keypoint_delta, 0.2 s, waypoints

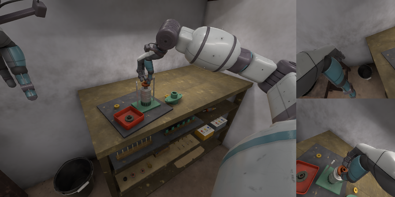R -11 269 621, -2 100 2, -59 -2 81, 25, tips 22 35 154, 34 80 155, 9 80 155. L -361 166 330, 0 100 0, 79 0 -61, 119, tips 22 14 152, 30 -130 154, 6 -130 154. Camera 448, 0 53 85, 100 0 0

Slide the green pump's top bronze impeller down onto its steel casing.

R500500500489500515511500485t501519494i499490497m500491496 L500500500
